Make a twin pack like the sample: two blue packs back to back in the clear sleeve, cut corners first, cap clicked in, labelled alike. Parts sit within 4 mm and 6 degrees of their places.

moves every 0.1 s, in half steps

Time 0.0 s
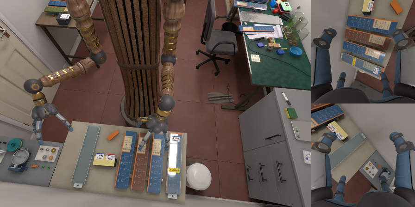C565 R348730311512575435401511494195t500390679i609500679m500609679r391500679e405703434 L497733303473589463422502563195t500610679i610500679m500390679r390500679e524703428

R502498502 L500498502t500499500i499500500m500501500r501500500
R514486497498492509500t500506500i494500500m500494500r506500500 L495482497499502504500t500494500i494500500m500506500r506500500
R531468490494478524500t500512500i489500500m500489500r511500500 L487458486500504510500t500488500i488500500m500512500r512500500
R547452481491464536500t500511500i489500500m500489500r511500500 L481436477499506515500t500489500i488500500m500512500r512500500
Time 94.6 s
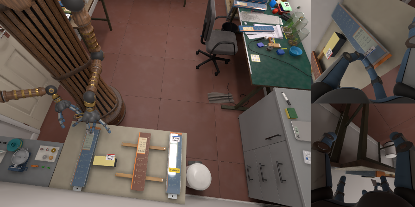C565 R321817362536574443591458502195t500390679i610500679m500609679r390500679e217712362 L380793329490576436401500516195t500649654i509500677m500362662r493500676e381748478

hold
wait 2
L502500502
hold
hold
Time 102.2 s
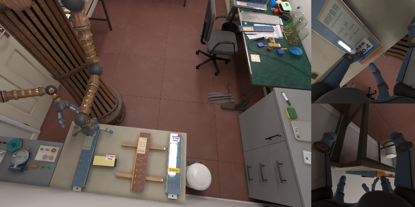C565 R321817363536574443591458502195t500390679i610500679m500609679r390500679e217712362 L380802332494600505401494511195t500647656i507500677m500360660r458500679e388738433

L502464508i509499504
L505454507i503500502
L505470507i499500500
Li496500498
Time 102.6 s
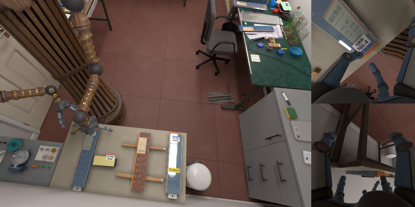C565 R321817362536574443591458503195t500390679i610500679m500609679r390500679e217712362 L381795333494600505401494511195t500647656i514500681m500360660r458500679e388738434

L498498502
hold
hold
hold
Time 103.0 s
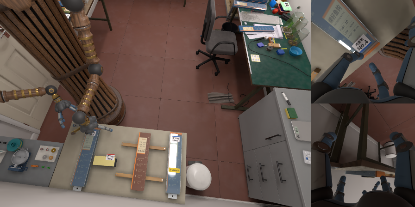C565 R321817362536574443591458502195t500390679i610500679m500609679r390500679e217712362 L381795334494600505401494511195t500647656i510500679m500360660r458500679e388738434

L505472505498500500500t500464520i541500506m500550519r457500500
L516446509494500499500t500444523i577500501m500546519r452500500
L541442523482500500500t500462517i573500500m500534513r454500499
L568452536470498502500t500488505i553500496m500504503r471500498
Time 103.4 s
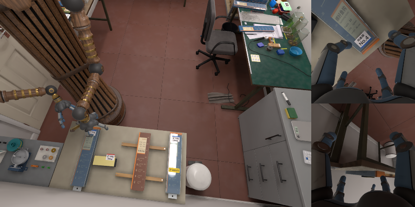C565 R321817362536574443591458502195t500390679i610500679m500609679r390500679e217712362 L384787334495600501401495511185t500604677i559500685m500400678r420500680e389740438

L584456543462498501500t500506501i536500495m500490500r478500499
L590460546459498500500t500506501i524500497m500489500r484500499
L590462546459498500500t500506501
L590462542460498502500t500506499m500497500
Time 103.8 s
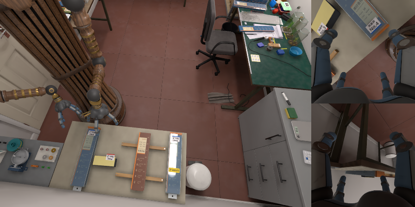C565 R321817363536574443591458503195t500390679i610500679m500609679r390500679e217712362 L402778342493596472401497511195t500606679i607500679m500392679r391500679e388746461

L590462542459498500500t500503499
L588464544461498499500t500500499
L579468540465498501500
L565474532469496500500
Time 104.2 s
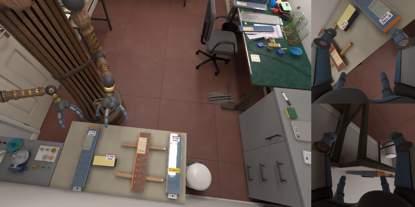C565 R321817363536574443591458503195t500390679i610500679m500609679r390500679e217712362 L421769350493583445401499511195t500610679i610500679m500390679r390500678e384748477

L538484519482498500500
hold
hold
L500500502
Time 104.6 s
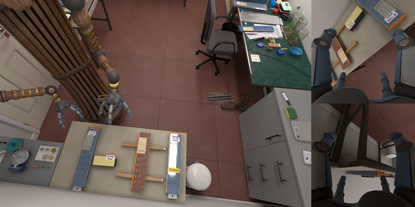C565 R321817362536574443591458502195t500390679i610500679m500609679r390500679e217712362 L428766352493577436401500511195t500609679i610500679m500390679r390500678e382748481

hold
hold
hold
hold
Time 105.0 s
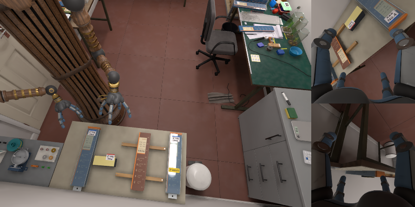C565 R321817363536574443591458503195t500390679i610500679m500609679r390500679e217712362 L428766352493577436401500510195t500609679i610500679m500390679r390500678e382748481

hold
hold
hold
hold
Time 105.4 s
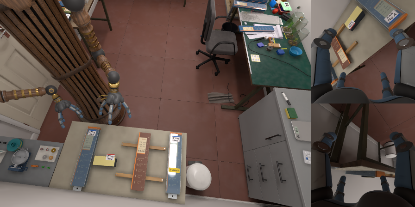C565 R321817363536574443591458503195t500390679i610500679m500609679r390500679e217712362 L428766352493577436401500510195t500609679i610500679m500390679r390500678e382748481

hold
hold
hold
hold
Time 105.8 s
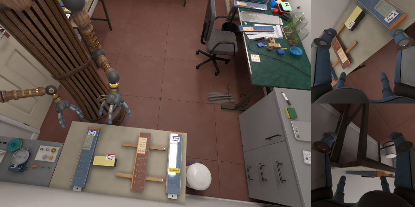C565 R321817363536574443591458503195t500390679i610500679m500609679r390500679e217712362 L428766352493577436401500510195t500609679i610500679m500390679r390500678e382748481

done
